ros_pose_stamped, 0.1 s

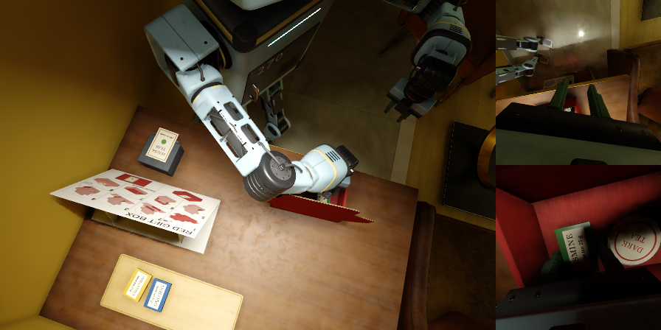R 445 -73 20, 13 -17 -98, -79 -61 0, 67. L 413 188 239, 1 0 -100, 99 13 1, 36. Base. Camera 441 -428 1074, -22 19 -96, 64 77 0
right_pose: {position: {x: 0.4450, y: -0.0732, z: 0.0203}, orientation: {x: 0.893, y: -0.436, z: 0.099, w: 0.049}}
right_gripper: {position: 0.0675}
left_pose: {position: {x: 0.4134, y: 0.1876, z: 0.2385}, orientation: {x: 0.659, y: 0.752, z: 0.004, w: 0.002}}
left_gripper: {position: 0.0362}
base: {forward: 0.0000, left: 0.0000, turn_left: 0.000}

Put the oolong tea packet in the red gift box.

right_pose: {position: {x: 0.4450, y: -0.0732, z: 0.0343}, orientation: {x: 0.893, y: -0.436, z: 0.098, w: 0.049}}
right_gripper: {position: 0.0725}
left_pose: {position: {x: 0.4134, y: 0.1875, z: 0.2385}, orientation: {x: 0.659, y: 0.752, z: 0.004, w: 0.002}}
base: {forward: 0.0000, left: 0.0002, turn_left: 0.000}
